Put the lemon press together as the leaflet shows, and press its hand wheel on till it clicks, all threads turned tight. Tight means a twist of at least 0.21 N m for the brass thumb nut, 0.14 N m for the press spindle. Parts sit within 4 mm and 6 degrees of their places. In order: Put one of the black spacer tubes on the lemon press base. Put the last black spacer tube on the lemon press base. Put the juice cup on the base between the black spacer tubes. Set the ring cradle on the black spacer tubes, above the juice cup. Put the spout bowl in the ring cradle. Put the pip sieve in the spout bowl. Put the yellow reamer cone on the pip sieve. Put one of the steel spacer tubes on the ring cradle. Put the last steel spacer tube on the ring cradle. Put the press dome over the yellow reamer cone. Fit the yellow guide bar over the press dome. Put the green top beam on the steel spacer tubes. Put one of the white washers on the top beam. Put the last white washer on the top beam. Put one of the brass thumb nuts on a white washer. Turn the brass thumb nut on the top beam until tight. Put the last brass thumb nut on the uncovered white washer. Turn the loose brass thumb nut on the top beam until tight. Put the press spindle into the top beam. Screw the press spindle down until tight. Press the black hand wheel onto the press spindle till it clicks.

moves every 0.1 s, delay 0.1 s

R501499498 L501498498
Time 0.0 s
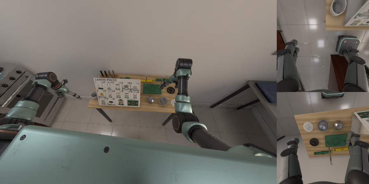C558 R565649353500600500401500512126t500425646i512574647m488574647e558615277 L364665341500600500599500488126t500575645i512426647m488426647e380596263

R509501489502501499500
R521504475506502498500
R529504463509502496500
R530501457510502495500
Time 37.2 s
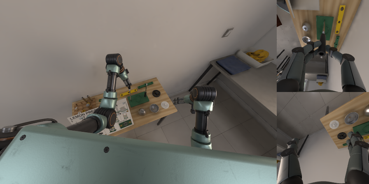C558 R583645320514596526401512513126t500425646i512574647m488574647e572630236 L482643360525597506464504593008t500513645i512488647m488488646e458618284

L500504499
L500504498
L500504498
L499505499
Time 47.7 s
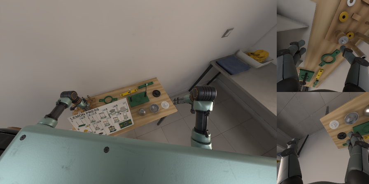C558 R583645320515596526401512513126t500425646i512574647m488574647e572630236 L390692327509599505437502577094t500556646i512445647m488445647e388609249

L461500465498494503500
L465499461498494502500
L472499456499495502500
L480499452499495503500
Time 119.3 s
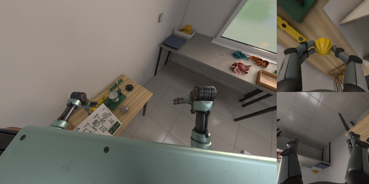C558 R583645320515595526401512513126t500425646i512574647m488574647e572630236 L400696326500600500510500401043t500532645i512472647m488472646e399617249

L502490537
R502501503 L504488545
L506488546
L510487545
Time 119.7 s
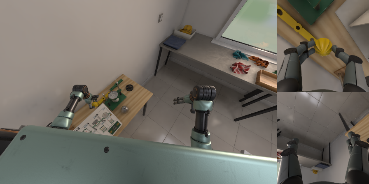C558 R583646320515596526401512513126t500425646i512574647m488574647e572630236 L401692341500600500510500401043t500532645i512472647m488472646e404618260

L514487543
L519487539
L525487537
L530489530
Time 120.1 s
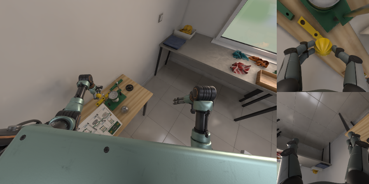C558 R583645320515595526402512513126t500425646i512574647m488574647e572630236 L408687360500600500510500401043t500532645i512472647m488472646e415616280

L533490521
L537491510
L541491500
L542493492
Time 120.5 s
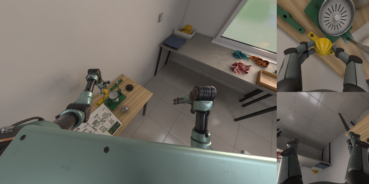C558 R583645320515596526401512513126t500425646i512574647m488574647e572630235 L423683368500600500510500401043t500532645i512472647m488472646e425614289

L540497487
L532502487
L521506490
L511504494
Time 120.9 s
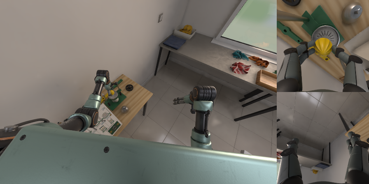C558 R583645320515596526401512513126t500425646i512574647m488574647e572630236 L438683364500600501510501401043t500532645i512472647m488472646e434619285

hold
hold
hold
L500499499
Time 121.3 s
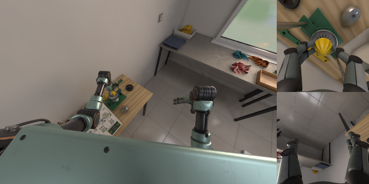C558 R583645320515596526401512513126t500425646i512574647m488574647e572630236 L440684363500600500510500401043t500532645i512472647m488472646e436620283

hold
L500499499
L499500499
L498500499
L498501499
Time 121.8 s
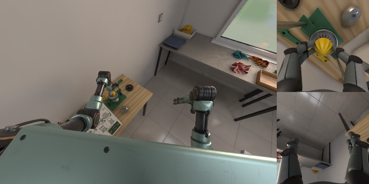C558 R583645320515596526401512513126t500425646i512574647m488574647e572630236 L440685363500600500510500401043t500532645i512472647m488472646e436620283

L499503499
L500504499
L500504499
L500504499
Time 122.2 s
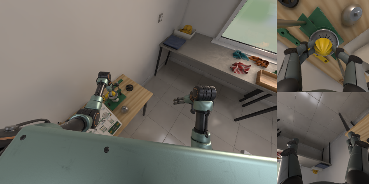C558 R583645320515596526401512513126t500425646i512574647m488574647e572630236 L440686363500600500510500401043t500532645i512472647m488472646e436620284

L500503499
L500503499
L500504498
L500504498
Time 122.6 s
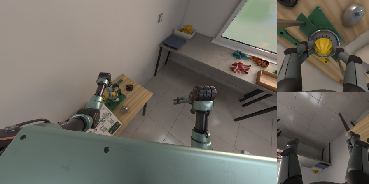C558 R583645320515596526401512513126t500425646i512574647m488574647e572630236 L440688363500600500510500401043t500532645i512472647m488472646e436619284

L500504499
L500503499
L500503499
hold
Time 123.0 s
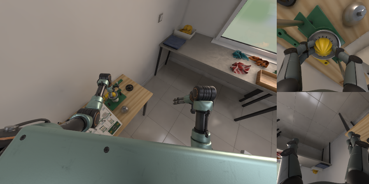C558 R583645320515596526401512513126t500425646i512574647m488574647e572630236 L440690363500600500510500401043t500532645i512472647m488472646e437619284

L500499499
hold
hold
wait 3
L501497499t500493499m500505499
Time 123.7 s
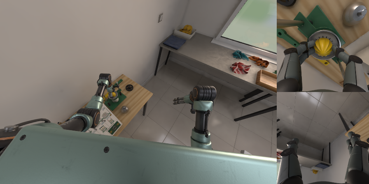C558 R583645320515596526401512513126t500425646i512574647m488574647e572630236 L440691363500600500510500401043t500532645i512472646m488472646e437619284

L501496499499500500500t500497500i500502500m500502500
L500495499t500501500i500499500m500499500
L500492499t500502500i500498500m500498500
L500483499t500503500i500497500m500497500
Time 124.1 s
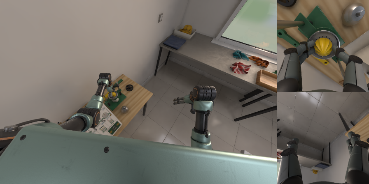C558 R583645320515596526401512513126t500425646i512574647m488574647e572630236 L440689363500600500510500401045t500533646i512471647m488471647e437619285

L500477499t500504500i500496500m500496500
L499484498t500502500i500495500m500495500
L499495498
L500499499
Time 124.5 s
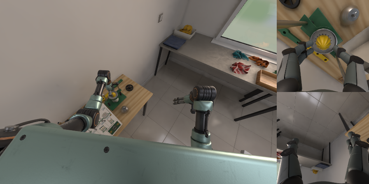C558 R583645320515596526401512513126t500425646i512574647m488574647e572630236 L440683363500600500510500401053t500536646i512467647m488466647e436620284

hold
L498498500t500496500i500504500m500504500
L488491505500499501500i500503500m500502500
L476485511500497502500i500503500m500503500
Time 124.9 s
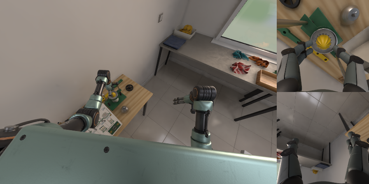C558 R583645320515596526401512513126t500425646i512574647m488574647e572630236 L439682364500600499510499401051t500535646i512467647m488467647e436619284

L465485510500496502500t500497500i500502500m500502500
L457488505500495503500t500499500
L455493495500494504500i500501500
L457497484500494504500
